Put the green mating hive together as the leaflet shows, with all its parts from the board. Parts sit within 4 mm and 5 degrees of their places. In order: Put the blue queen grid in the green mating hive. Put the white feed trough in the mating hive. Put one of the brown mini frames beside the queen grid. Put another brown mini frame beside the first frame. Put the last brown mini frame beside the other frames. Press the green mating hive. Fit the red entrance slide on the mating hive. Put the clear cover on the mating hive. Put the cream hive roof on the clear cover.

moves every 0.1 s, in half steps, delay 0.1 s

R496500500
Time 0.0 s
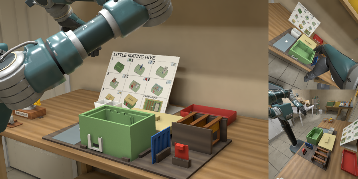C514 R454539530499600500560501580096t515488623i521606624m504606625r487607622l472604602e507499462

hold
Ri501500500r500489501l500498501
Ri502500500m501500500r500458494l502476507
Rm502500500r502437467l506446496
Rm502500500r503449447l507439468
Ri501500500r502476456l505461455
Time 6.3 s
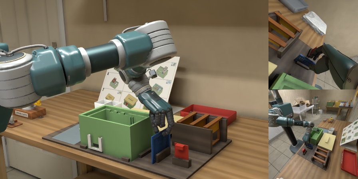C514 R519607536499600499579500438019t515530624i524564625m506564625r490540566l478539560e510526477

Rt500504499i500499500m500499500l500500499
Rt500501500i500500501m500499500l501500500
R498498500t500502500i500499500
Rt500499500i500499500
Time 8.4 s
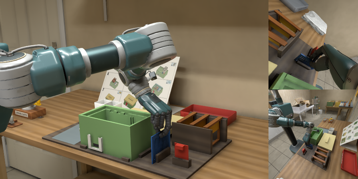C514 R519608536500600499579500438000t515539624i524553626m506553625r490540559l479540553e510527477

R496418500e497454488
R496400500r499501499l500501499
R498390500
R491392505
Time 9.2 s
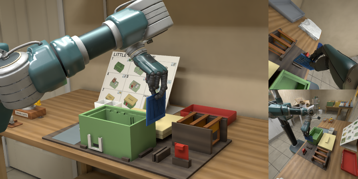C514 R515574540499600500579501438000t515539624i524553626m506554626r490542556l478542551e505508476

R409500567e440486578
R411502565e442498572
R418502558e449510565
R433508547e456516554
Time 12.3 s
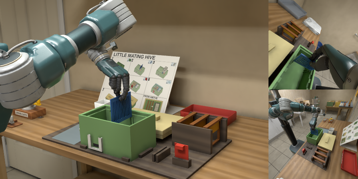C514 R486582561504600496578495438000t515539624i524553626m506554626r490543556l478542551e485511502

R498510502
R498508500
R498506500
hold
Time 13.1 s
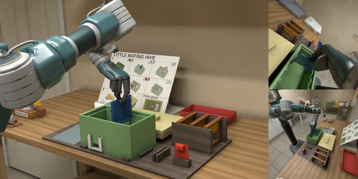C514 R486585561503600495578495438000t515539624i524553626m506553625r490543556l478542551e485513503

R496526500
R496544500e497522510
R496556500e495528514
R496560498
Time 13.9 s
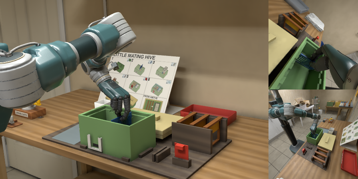C514 R485602561503600495578494438000t516539624i524553626m506553625r490543556l478542551e484522506

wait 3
Rt501506499i499497499m500497499
Rt500501500i500499500m500499500
Rt500499500i500501500m500501500
Rt500498500i500502500m500502500
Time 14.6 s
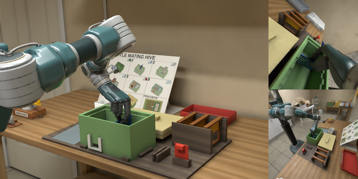C514 R486604561503600495578495438001t515538625i524554626m507554625r490543556l478542551e484524507

Rt500498499i500502499m500502499
Rt500497500i500503500m500503500
Rt500497500i500505500m500504500r500500501l500500501
Rt500498500i500505500r500499504l500498504
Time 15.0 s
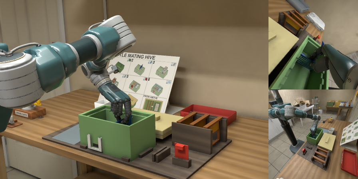C514 R486605561503600495578495438007t515535624i524557626m507557625r490543556l478542551e484524507

Rl500499503
Ri500501500m500501500r500498506l500499504
Rr500500504
Rr500500504l501498504
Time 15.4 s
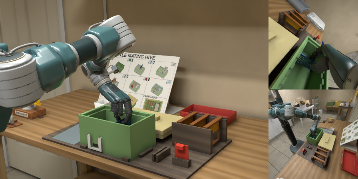C514 R486605561503600495578495438011t515534624i524560625m507560625r490541561l478541555e484524507

Rr500500502
Rr500500502l501499503
Rr500500502
Rr500499501
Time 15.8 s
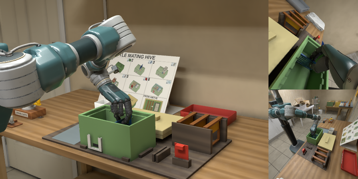C514 R486605561503600495578495438011t515534624i524560626m507560625r490541565l479539559e484524507

R496486500r500499501
R496468500
R496448502
R496434502e495460493
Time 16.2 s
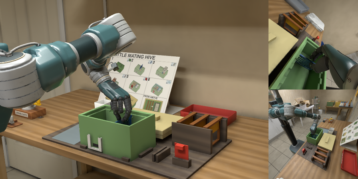C514 R485601561503600495578495438011t515534624i524560626m507560625r490540566l479539559e484523506

R496432504
R496440502
R496462502
R498482500
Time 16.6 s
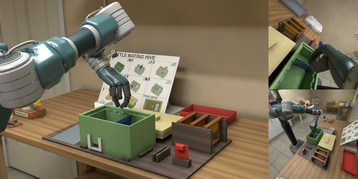C514 R485588562503600496578495438011t515534624i524560626m507560625r490540566l479539559e484515505

hold
hold
hold
B502504500
B506513499
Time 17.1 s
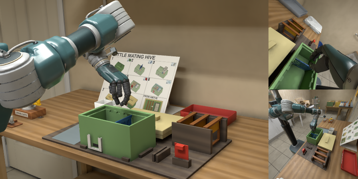C514 R485587562503600495578495438011t515534624i524560626m507560625r490540566l479539559e484514504

B512525499
B518537499
B523548499
B526556498
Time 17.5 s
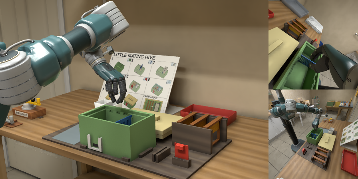C514 R480587572503600496578495438011t515534624i524560626m507560625r490540566l479539559e479515513

B528560497
B529562497
B529561497
B528558498
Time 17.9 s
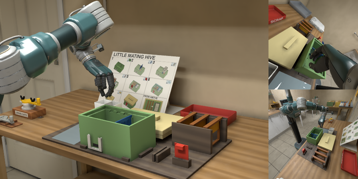C514 R468587595503600495578495437011t515534624i524560626m507560625r490540566l479539559e468514535

B525553498
B521545498
B516535498
B511523499
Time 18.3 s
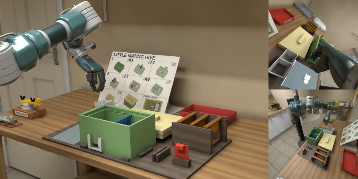C514 R458587616503600495577494437011t515534624i524560626m507560625r490540566l479539559e457514556

B506511500
hold
hold
hold
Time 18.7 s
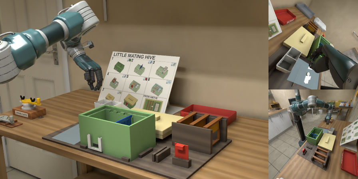C514 R456587620503600495577495437011t515534624i524560626m507560625r490540566l479539559e454514562

hold
hold
hold
hold
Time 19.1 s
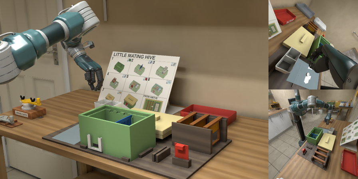C514 R457587619503600495577495437011t515534624i524560626m507560625r490540566l479539559e455514562

hold
R510502515502500500500t500498500i500502500m500502500
R525508533502500502500t500495500i500504500m500504500
R541522551504498504500m500504500
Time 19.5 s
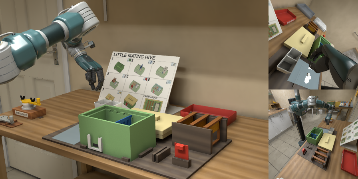C514 R458588621503600496577495437013t515533624i524561626m507561625r490540566l479539559e454515562

R546534559506498505500
R541548551508498503500
R526556537506498501500e488572519
R514552520504498500500e497570512
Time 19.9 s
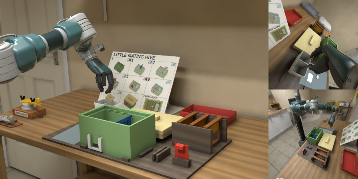C514 R467595632500600499578500437020t515529624i524564626m507564625r490540566l479539559e451524567

R503542508e499558506
R500522500e502536502
R498510498
hold
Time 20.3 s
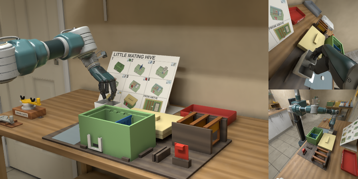C514 R468603633499600500578500438020t515529624i524564626m507564625r490540566l479539559e451535568

hold
R496498500
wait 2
R496502498
R496506498
R496508496
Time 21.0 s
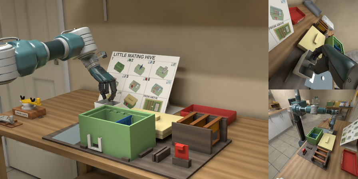C514 R468603634499600500578501438020t515529624i524564626m507564625r490540566l479539559e451535568

R498508496
R498510498
R498510498
R496510498
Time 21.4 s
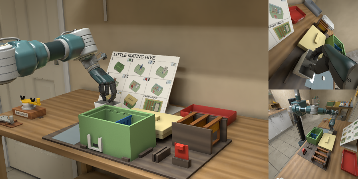C514 R468605633499600500578501438020t515529624i524564626m507564625r490540566l479539559e451536568

R496510498
R496510498
R496510500
R498510500
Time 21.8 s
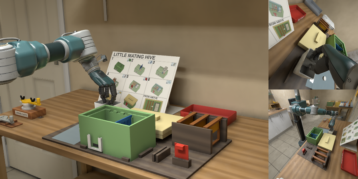C514 R468607633499600500578501438020t515529624i524564626m507564625r490540566l479539559e451538568

R498510500
R498508500t500504500i500496500m500496500e498522498
R496508500i499497499m500498499
R496508498t500501500i500498500m500499500
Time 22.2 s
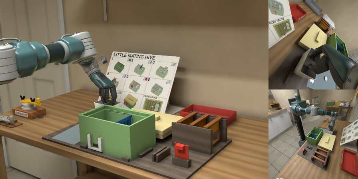C514 R468609633499600500578500438019t515530624i524564626m507563625r490540566l479539559e451540568

Rt499500500i500499500m499500500
Rt500504499i500497500m499498500r500500499l500500499
Rt500503500i500496500m500496500r500500501l500500501
Rt500503500i500495500r500500501
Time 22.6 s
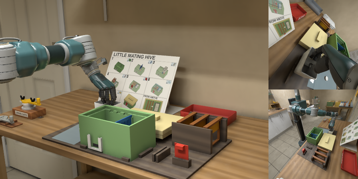C514 R468610633499600500578500438014t515532624i524560625m506562625r490540566l479539559e451542568

Rt500502501i500495500m500496501r500500501l500500501
Rt500503501i500495500m500496501
Rt500503500i500495500m500495500
Rt500505500i500496500m500494500
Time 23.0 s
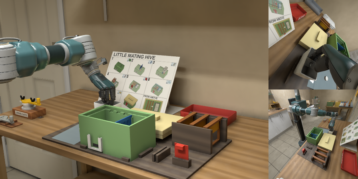C514 R468610633499600500578500438005t515536624i524555626m506557626r490540567l478539560e451542568

Rt500502499i500498499m500499499
Rt500506498i499497499m500498499r500500499l500500499
Rt501511496i498496498m500497497r500500497l501500497
Rt501512496i498495498m499495497
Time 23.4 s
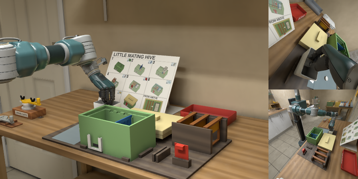C514 R468610633499600500578500438002t515537625i524553626m506554625r490540566l478539560e451542568

Rr500500497l501501497
Ri499494498r500500497l501501497
Rm500495498r500500497
Rr500500497l500500498
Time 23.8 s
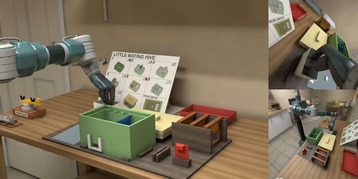C514 R468610633499600500578500438000t515538624i523552625m506554625r490540563l479540556e451542568

Rr500500497l500500498
hold
R498488498r500501497l500501498
R498468498
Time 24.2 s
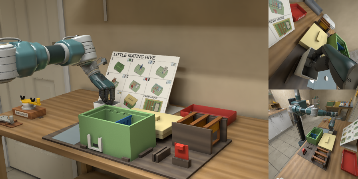C514 R468610633499600500578500438000t515538624i524552626m506553625r490540559l479540553e451542568

R498442498
R498418498r499501499l500501499
R498400498500500498500
R498390500e498442496
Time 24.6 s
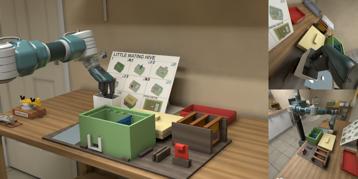C514 R468601633499600500578501438000t515538624i524552626m506554625r490541557l479541552e453536567

R501392490500494500500r500501499e510436485
R507400475500480500500e532432463
R515426453500468500500
R519460436500462500500
